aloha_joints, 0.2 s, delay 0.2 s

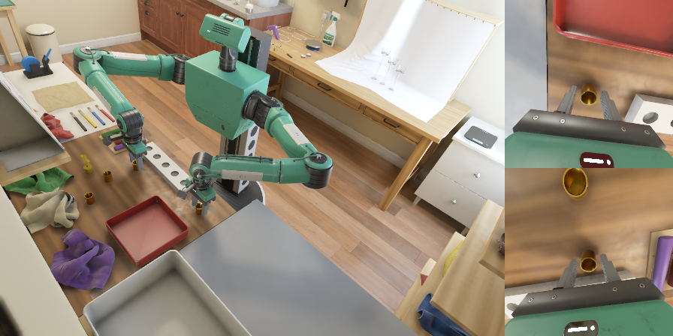R joints 103 28 -104 109 -81 80 -91, 516 -69 831, 0 -1 -100, -18 -98 1, 45. L joints 102 57 -103 116 94 -84 48, 517 273 828, 1 0 -100, -17 -99 0, 47. Torso joints 468. Base. Camera 1085 754 1727, -66 -34 -67, -57 81 14
[1.777, 0.996, -1.796, 2.026, 1.640, -1.470, 0.843, 0.43, 1.800, 0.491, -1.808, 1.907, -1.422, 1.393, -1.583, 0.41, 0.468, 0.000, 0.000, 0.000]

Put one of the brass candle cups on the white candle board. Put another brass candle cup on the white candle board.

[1.777, 0.996, -1.795, 2.024, 1.642, -1.470, 0.841, 0.39, 1.801, 0.493, -1.808, 1.909, -1.423, 1.392, -1.583, 0.37, 0.468, 0.000, 0.000, 0.000]
